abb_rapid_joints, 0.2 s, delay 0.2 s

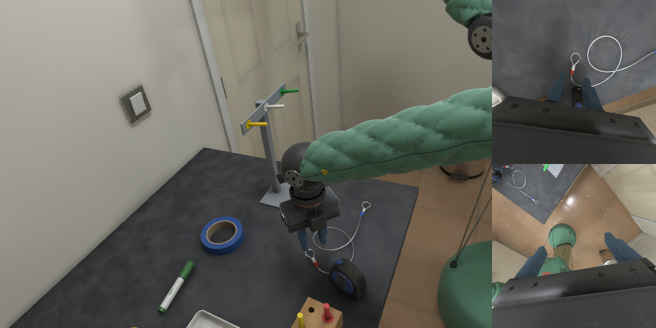R joints -6 128 39 111 -43 99 -139, 535 -356 523, 0 0 -100, 0 -100 0, 110. L joints 117 13 -128 87 121 -63 141, 844 -27 72, 0 0 -100, -99 11 0, 32. Torso joints 626. Camera 1066 433 661, -20 -80 -57, -91 37 -19
T_ROB_R: MoveAbsJ [-6.1,128.4,39.5,110.6,-43.0,99.5,-139.1], vmax, fine, tool0;
T_ROB_R: g_MoveTo 110.0;
T_ROB_L: MoveAbsJ [116.6,13.5,-128.4,86.7,120.6,-62.8,140.6], vmax, fine, tool0;
T_ROB_L: g_MoveTo 32.2;
Set_torso [626.3];

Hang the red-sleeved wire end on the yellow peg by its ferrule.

T_ROB_L: MoveAbsJ [116.0,13.4,-128.5,86.6,120.3,-62.4,140.7], vmax, fine, tool0;
